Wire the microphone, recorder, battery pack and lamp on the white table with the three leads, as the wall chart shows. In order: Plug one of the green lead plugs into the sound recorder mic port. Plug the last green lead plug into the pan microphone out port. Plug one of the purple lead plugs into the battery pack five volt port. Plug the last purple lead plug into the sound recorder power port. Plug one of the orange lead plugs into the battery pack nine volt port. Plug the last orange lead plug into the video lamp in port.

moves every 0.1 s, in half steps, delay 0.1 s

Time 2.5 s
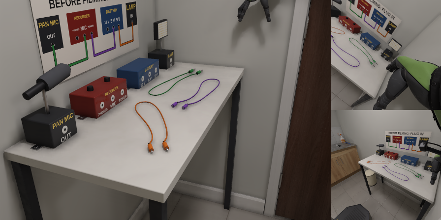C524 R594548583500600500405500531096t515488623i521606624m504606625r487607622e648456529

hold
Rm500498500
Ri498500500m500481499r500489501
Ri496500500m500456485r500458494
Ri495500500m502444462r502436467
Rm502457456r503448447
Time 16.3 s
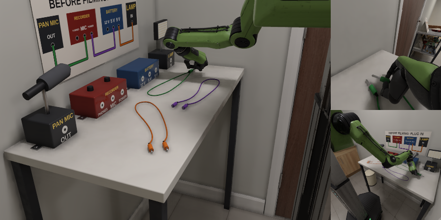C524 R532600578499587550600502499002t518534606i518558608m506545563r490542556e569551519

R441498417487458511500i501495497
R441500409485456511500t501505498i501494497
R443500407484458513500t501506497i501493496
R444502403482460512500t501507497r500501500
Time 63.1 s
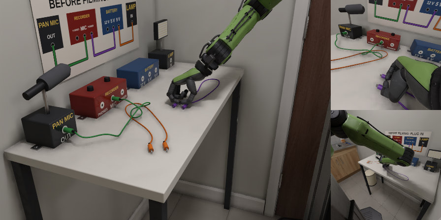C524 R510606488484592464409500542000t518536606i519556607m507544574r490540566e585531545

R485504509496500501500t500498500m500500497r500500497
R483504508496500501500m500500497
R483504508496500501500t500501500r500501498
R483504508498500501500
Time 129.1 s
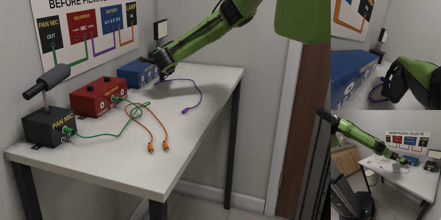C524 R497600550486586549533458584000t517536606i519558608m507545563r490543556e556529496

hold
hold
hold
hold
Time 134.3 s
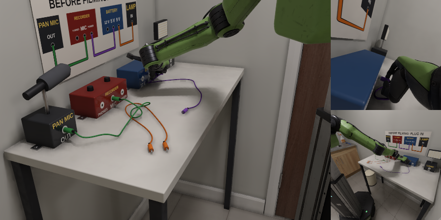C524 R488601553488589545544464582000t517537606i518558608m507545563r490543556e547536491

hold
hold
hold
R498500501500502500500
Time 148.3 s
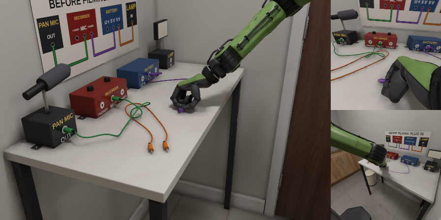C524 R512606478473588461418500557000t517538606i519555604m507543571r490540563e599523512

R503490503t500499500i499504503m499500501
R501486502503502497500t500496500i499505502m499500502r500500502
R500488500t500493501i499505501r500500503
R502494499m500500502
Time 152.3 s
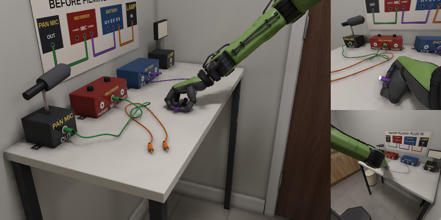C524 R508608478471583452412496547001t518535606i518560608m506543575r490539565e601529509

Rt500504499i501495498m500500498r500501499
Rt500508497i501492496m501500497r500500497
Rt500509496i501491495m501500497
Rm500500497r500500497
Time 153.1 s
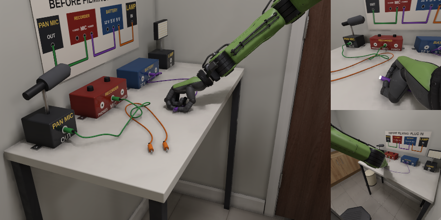C524 R507608478471583452411496546000t519537605i518558607m507543569r489540562e600529509

Rm500500497r501501497
R504504501494500499500
R506496501495500497500m500500497r500501497
R505482503496500493500
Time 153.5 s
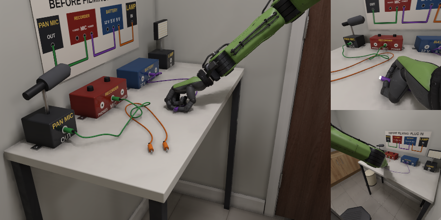C524 R508608479472582451411498546000t518537605i518558607m507543565r490541558e600527510

R504468501500500492500t500506497i501494497m500501498r500501498
R502460499507500489500t500503499i501496499
R500460498513500489500t500502499i501497499m500501499r500501499
R500470498513498491500
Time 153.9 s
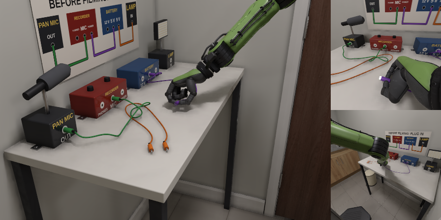C524 R509602479477585453411502546000t518537605i518559608m506544564r490542556e595517513

R501482496510498494500
hold
hold
hold
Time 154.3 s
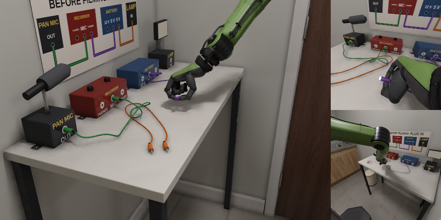C524 R509599479480589458411502546001t518536605i519559608m506545563r490542556e588508514

hold
B502500496
B509500486
B519500470
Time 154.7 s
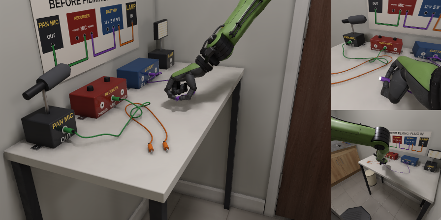C524 R509599480480589458412502547001t518536605i519559608m506545563r490542556e589508514

R498502500 B528499454
B536498440
R500502502 B542497430
B545497426
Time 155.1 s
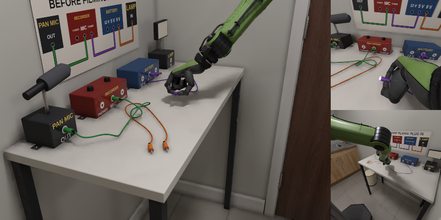C524 R508599495474589462420502560001t518536605i519559608m506545563r490542556e593508517

R501500502 B547496424
B547496425
B544496430
Rt501504499 B538497441
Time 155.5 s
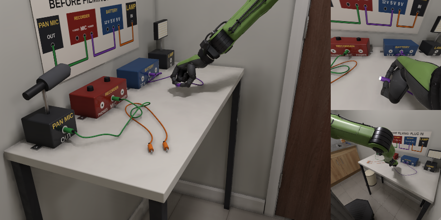C524 R512599515467589467433502574001t518536605i519559608m506545563r490542556e598508519

B530498453
R500498498 B522498467
B512499482
hold
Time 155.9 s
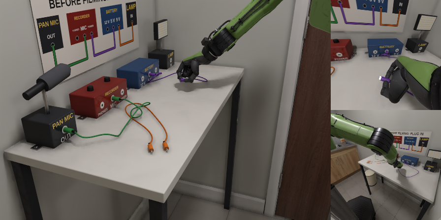C524 R516599527463589472443502582000t518536606i519559608m506545563r490542556e604508521

R500498498
R500498498
hold
hold
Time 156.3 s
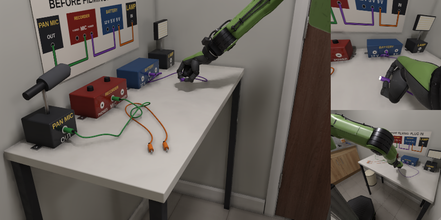C524 R516599527463588472443502582000t518536606i519559608m506545563r490542556e604508521

hold
hold
hold
R490498491496510507500 B500500500
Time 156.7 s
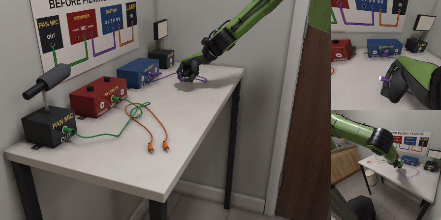C524 R516599527463588472443502582000t518536606i519559608m506545563r490542556e604508521

R476500481492522516500
R460500469488534522500
R446502460486544523500
R436502453482552520500
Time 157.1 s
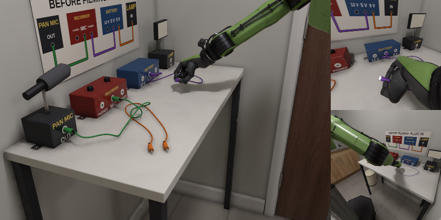C524 R508598522445580476463502593000t518536606i519559608m506545563r490542556e609526512

R430502451480554514500
R428502451479554503500
R427500453477552494500
R429498453473550485500
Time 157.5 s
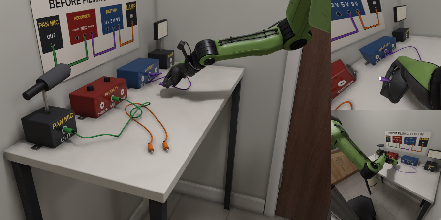C524 R494599513434574487497514599000t518536606i519559608m506545563r490542556e603548497

R433498454471546476500
R432500452469540469500t501505498i500496498
R433498454469534467500t501506497i500495497r500501500
R446498461474524473500t502507496i501494497
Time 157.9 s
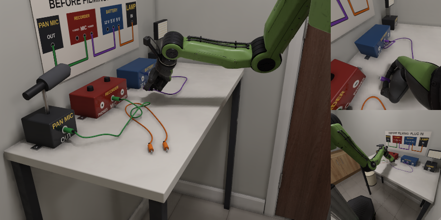C524 R478599501447584489536534587000t518536606i518559608m506545563r490543556e568561476

R463496474482514481500t501508496i501493497
R483498487490506489500
R495498497t501505498i501495498m500501499
Rt501503499i501497499
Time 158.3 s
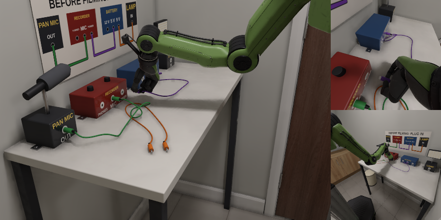C524 R473599498455588484545537581000t518537605i518559608m506545563r490543556e557558472

hold
Rm500500501
Ri500496498
hold
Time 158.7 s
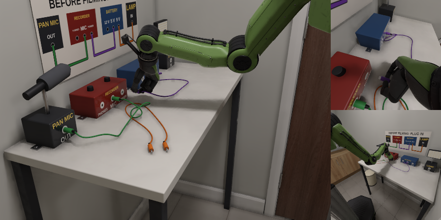C524 R473599498454588484544538581001t519537606i519559608m506545563r490543556e557558472

hold
hold
R487506503t501505497i501495497m500499501r500499501
R471512507498500501500t501508496i502492496
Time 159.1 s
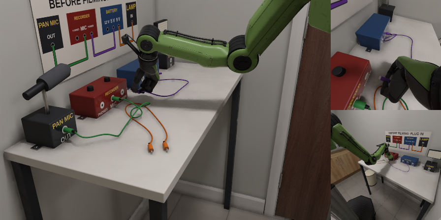C524 R473599498454588484544538581000t519536606i518559608m506545564r490543556e556558472

R465512508t501510494i502490494
R471508509498500501500i502490495m500500499r500500499
R480502507t501510495
R486500505
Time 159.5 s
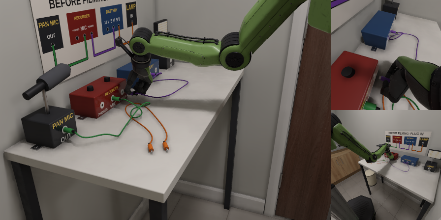C524 R466601500454587482544540581000t519537605i519558607m506545563r490542556e550555472

R493500502r500501500
hold
hold
hold
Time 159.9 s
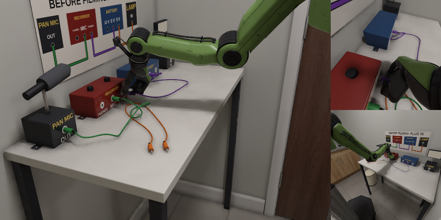C524 R465601500453587482544540581000t519537605i519558608m506545563r490543556e549555471

hold
hold
hold
R500500502500502502500
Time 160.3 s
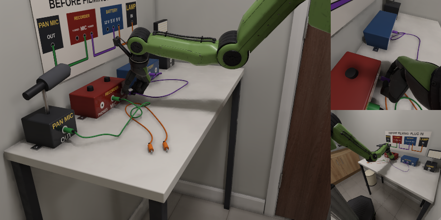C524 R465601500453587482544540581000t519537605i519558608m506545563r490543556e549555472

R498500501
R496500501500502502500
R493498502
R493498502
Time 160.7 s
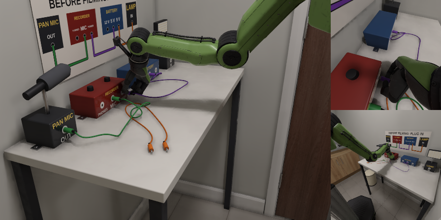C524 R464601500452586483544541580000t519537605i519558608m506545563r490543556e549555472

R493498502
R491500502500502502500t502512493i502488493
R491500502t502514492i502486492
R489498503t503516491i502484490
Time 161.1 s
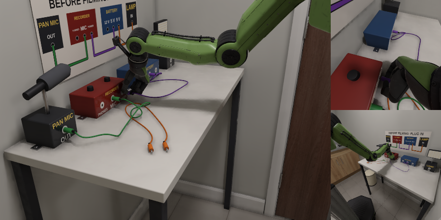C524 R464601501451586483545541579000t518538605i522558608m506545563r490543556e548554471

R487496503500502500500t504518489i501482488
R487498503t505520487i503481487
R486498505500502502500t505521486
R484500506
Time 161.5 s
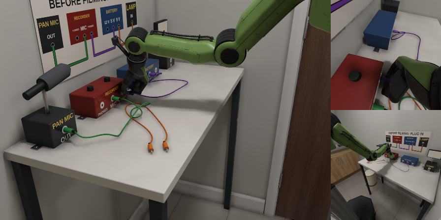C524 R463601501451586483546542578000t517538605i518558607m506545563r490543556e547553471

R482500506
R483500504500500502500
R483498504
R483496504
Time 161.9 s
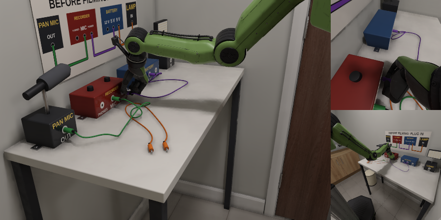C524 R463601501450585483547542578000t516538604i518558607m506545563r490543556e546553471

R482494506500500500500t505520487i505480487
hold
R483494508
R483496508
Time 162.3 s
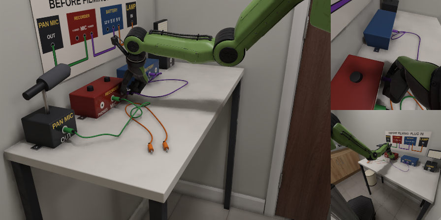C524 R462601501451585483547542577000t515539604i518558607m506545563r490543556e546553471

R483498508500498500500
hold
R482500508
R482500506500500502500
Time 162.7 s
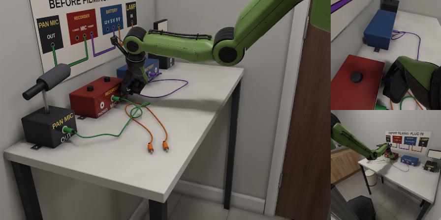C524 R462601501451586483547542577000t514539604i518558607m506545563r490543556e545552471

R483498504
hold
hold
hold
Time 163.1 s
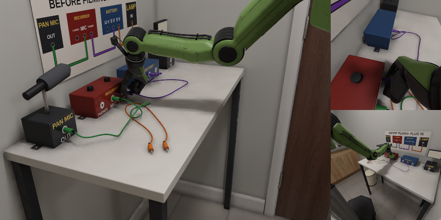C524 R462601501451585483548542577000t513539604i518558607m506545563r490543556e545552471

R493498502502492500500
R500498500504486501500
R504498501506484500500
R504498501504484499500
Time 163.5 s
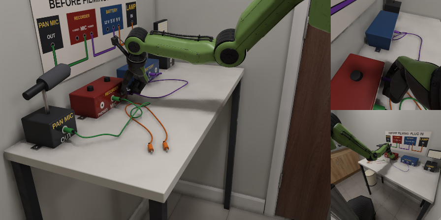C524 R463601501452586482543541580000t515538605i518558607m506545563r490543556e547553471

R504498501504488499500
hold
hold
R500498498t504517489i504483489m500501499r499500499
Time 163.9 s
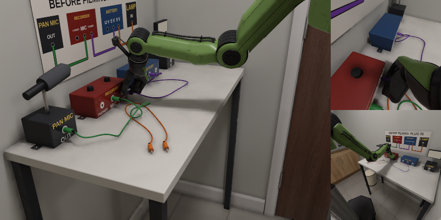C524 R463601501453586481538539584000t516538605i518558607m506545563r490543556e549554472

Rt503513493i503487492m500501498r499501498
Rt502508496i502491495
hold
Rm500500501r500500501
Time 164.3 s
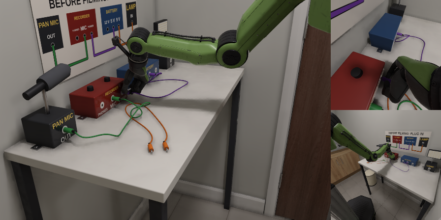C524 R463601501453586481538539584000t516538605i519558608m506545561r489544554e549554472

hold
hold
hold
hold
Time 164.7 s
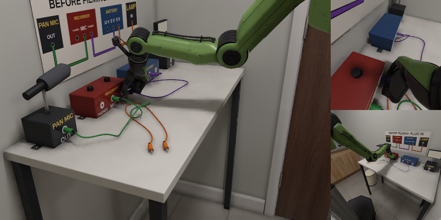C524 R463601501453586481538539584000t516538605i519558608m506546562r489544556e549554472

R502498500
hold
hold
Rt501509495r500499500
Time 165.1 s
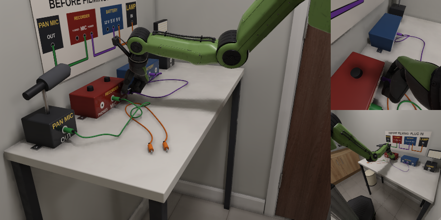C524 R463601501453586481538539584000t516538605i519558608m506546562r489544556e549554472

hold
R500500498498502500500
R499500498496510499500
R495500497494518500500
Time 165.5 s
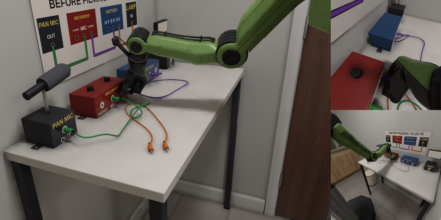C524 R463601501453586481540540582000t516538605i519558608m506546562r489543556e548554472

R492500498496516501500
R492500500
R491498502500502502500t502511494i502488493
R489498503t502513493i502486492
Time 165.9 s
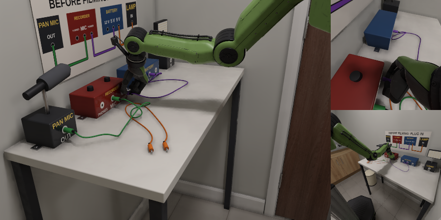C524 R463601501452586483546542578000t515538605i519558607m506546562r489543556e546553471

R487500503500500502500t503515491i502484490
R485500502500500502500t504517490i502482489
R485498502500500502500t506518489i502480487
R485494500500500502500t507519488i503479486
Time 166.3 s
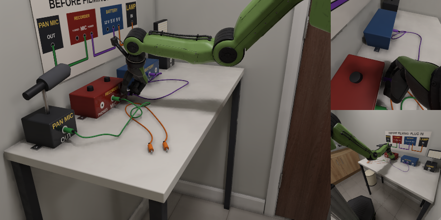C524 R462602501451585483547542577000t512539604i519558607m506546562r489543556e545553471

R485492500
R485490500
R485490502
R486490505
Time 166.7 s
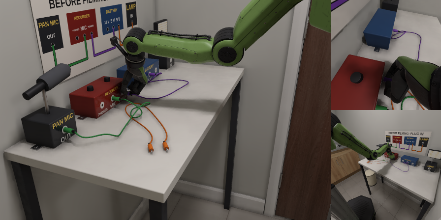C524 R462601501451586483548543577000t512540604i518559607m506546562r489543556e545552471

R486490505502498500500
R486494507
R486496507
R484496504
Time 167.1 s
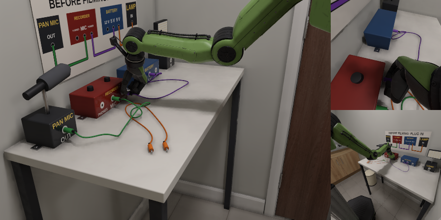C524 R462601501451586483548542577000t512540604i518558607m506546562r489543556e545552471

hold
R485494502500498502500
hold
R485494502
